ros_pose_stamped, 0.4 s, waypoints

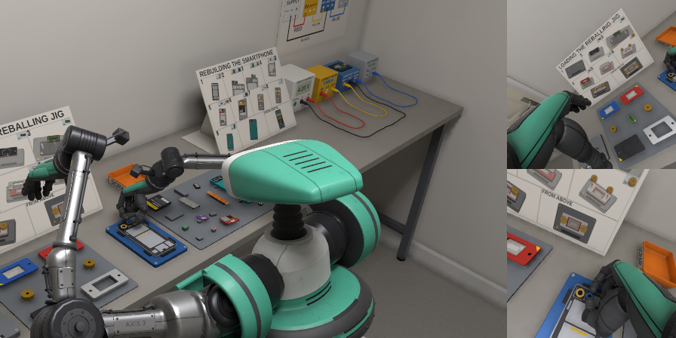R 594 -4 19, -17 31 -94, 98 0 -17, 3, tips 18 33 107, 19 58 108, 6 44 65, -10 42 58, -22 41 53. L 458 301 281, 0 0 -100, -100 0 0, 96, tips 15 12 123, 21 -106 124, 4 -106 125, -13 -107 122, -28 -104 102. Base. Camera -490 939 1055, 51 -70 -50, -75 -65 12
right_pose: {position: {x: 0.5936, y: -0.0037, z: 0.0191}, orientation: {x: -0.705, y: -0.686, z: -0.050, w: 0.172}}
right_gripper: {position: 0.0029}
right_thumb: {thumb_x: 0.0178, thumb_y: 0.0331, thumb_z: 0.1066}
right_index: {index_x: 0.0187, index_y: 0.0577, index_z: 0.1082}
right_middle: {middle_x: 0.0064, middle_y: 0.0443, middle_z: 0.0648}
right_ring: {ring_x: -0.0099, ring_y: 0.0417, ring_z: 0.0579}
right_little: {little_x: -0.0217, little_y: 0.0414, little_z: 0.0527}
left_pose: {position: {x: 0.4576, y: 0.3015, z: 0.2807}, orientation: {x: 0.707, y: -0.707, z: 0.000, w: 0.000}}
left_gripper: {position: 0.0960}
left_thumb: {thumb_x: 0.0151, thumb_y: 0.0120, thumb_z: 0.1231}
left_index: {index_x: 0.0211, index_y: -0.1057, index_z: 0.1242}
left_middle: {middle_x: 0.0040, middle_y: -0.1062, middle_z: 0.1253}
left_ring: {ring_x: -0.0125, ring_y: -0.1069, ring_z: 0.1215}
left_little: {little_x: -0.0281, little_y: -0.1044, little_z: 0.1022}
base: {forward: 0.0000, left: 0.0000, turn_left: 0.000}

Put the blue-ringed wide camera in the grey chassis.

right_pose: {position: {x: 0.5941, y: -0.0038, z: 0.0107}, orientation: {x: -0.704, y: -0.685, z: -0.052, w: 0.180}}
right_gripper: {position: 0.0004}
right_thumb: {thumb_x: 0.0179, thumb_y: 0.0367, thumb_z: 0.1046}
right_index: {index_x: 0.0194, index_y: 0.0532, index_z: 0.1059}
right_middle: {middle_x: 0.0065, middle_y: 0.0444, middle_z: 0.0648}
right_ring: {ring_x: -0.0100, ring_y: 0.0418, ring_z: 0.0578}
right_little: {little_x: -0.0210, little_y: 0.0406, little_z: 0.0531}
left_pose: {position: {x: 0.4574, y: 0.3014, z: 0.2808}, orientation: {x: 0.707, y: -0.707, z: 0.000, w: 0.000}}
base: {forward: 0.0001, left: 0.0000, turn_left: 0.000}
